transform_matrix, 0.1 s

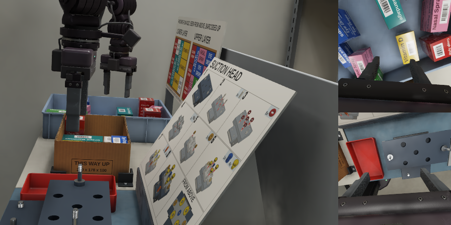R 408 -347 221, 0 0 -100, 0 -100 0, 110. L 460 335 142, 1 1 -100, 90 -43 0, 64. Base. Camera 491 -1118 409, 10 97 -22, 99 -8 9
right matrix: 1.000 0.000 -0.002 0.408 0.000 -1.000 0.001 -0.347 -0.002 -0.001 -1.000 0.221; gripper: 0.110
left matrix: 0.433 0.901 0.006 0.460 0.901 -0.433 0.010 0.335 0.012 0.001 -1.000 0.142; gripper: 0.064
base: 0.000 0.000 0.000

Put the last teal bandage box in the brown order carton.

right matrix: 1.000 0.000 -0.002 0.408 0.000 -1.000 0.001 -0.347 -0.002 -0.001 -1.000 0.220
left matrix: 0.286 0.958 0.004 0.470 0.958 -0.286 0.010 0.373 0.010 0.001 -1.000 0.142; gripper: 0.065
